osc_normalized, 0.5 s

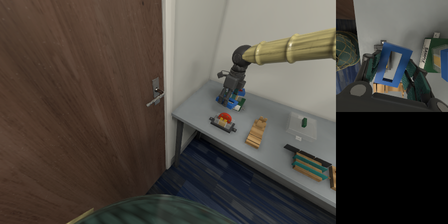R 774 -24 146, 1 0 -100, 88 -48 1, 58. Camera 126 33 583, 67 30 -68, 41 -91 0

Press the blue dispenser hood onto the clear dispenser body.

[-0.253, -0.107, -0.217, -0.005, 0.007, 0.351, 0.13]
